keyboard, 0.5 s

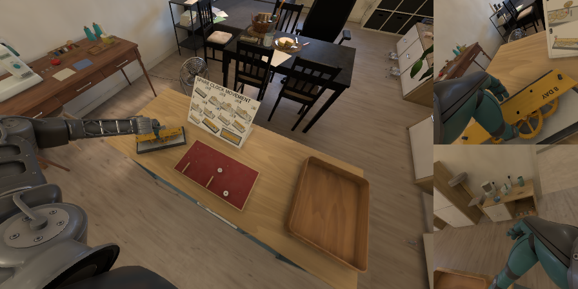R 503 494 -317, 26 57 78, 83 29 -49, 96, tips 15 -12 123, 21 106 124, 4 106 125, -13 107 122. L -347 699 505, -3 100 -1, 27 0 -96, 61, tips 15 -9 125, 24 -85 126, 7 -85 126, -10 -40 66. Base. Head 36 59. Camera 786, 0 85 52, 100 0 0

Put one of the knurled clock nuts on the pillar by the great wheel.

L> d63 r26 s36 e18
